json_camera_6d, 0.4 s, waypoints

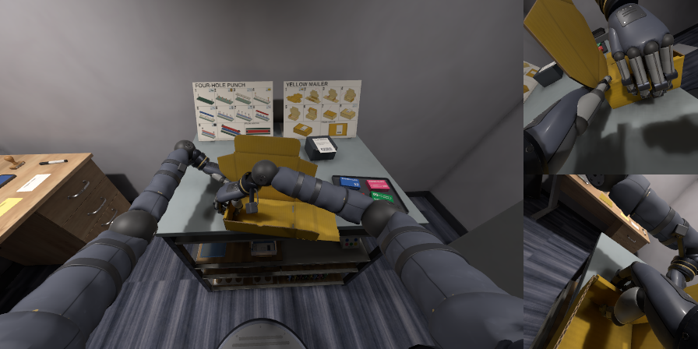R -114 129 604, -9 71 70, -99 -15 2, 26, tips 16 25 124, 20 66 125, 4 66 125, -13 65 122, -28 65 109. L -140 73 699, 17 87 47, -98 14 10, 30, tips 56 -103 74, 27 -143 97, 5 -154 102, -17 -142 101, -40 -123 85. Base. Head -2 44. Camera 1410, 0 -72 -69
{"right": {"position": [-0.114, 0.129, 0.604], "rotation": [-0.119, 0.691, -0.713, -0.989, -0.146, 0.024], "gripper": 0.026, "thumb": [0.016, 0.025, 0.124], "index": [0.020, 0.066, 0.125], "middle": [0.004, 0.066, 0.125], "ring": [-0.013, 0.065, 0.122], "little": [-0.028, 0.065, 0.109]}, "left": {"position": [-0.140, 0.073, 0.699], "rotation": [-0.018, 0.477, -0.879, -0.985, 0.143, 0.098], "gripper": 0.030, "thumb": [0.056, -0.103, 0.074], "index": [0.027, -0.143, 0.097], "middle": [0.005, -0.154, 0.102], "ring": [-0.017, -0.142, 0.101], "little": [-0.040, -0.123, 0.085]}, "base": [0.000, 0.000, 0.000], "head": [-0.034, 0.768]}

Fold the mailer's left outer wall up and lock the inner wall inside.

{"right": {"position": [-0.115, 0.111, 0.589], "rotation": [-0.119, 0.690, -0.714, -0.989, -0.145, 0.024], "gripper": 0.025, "thumb": [0.015, 0.027, 0.124], "index": [0.020, 0.067, 0.125], "middle": [0.004, 0.067, 0.125], "ring": [-0.013, 0.067, 0.122], "little": [-0.027, 0.069, 0.109]}, "left": {"position": [-0.142, 0.080, 0.705], "rotation": [-0.011, 0.481, -0.876, -0.989, 0.125, 0.081], "gripper": 0.032, "thumb": [0.050, -0.101, 0.082], "index": [0.027, -0.144, 0.097], "middle": [0.005, -0.154, 0.101], "ring": [-0.017, -0.145, 0.098], "little": [-0.040, -0.123, 0.085]}, "base": [0.000, 0.000, 0.000], "head": [-0.033, 0.768]}
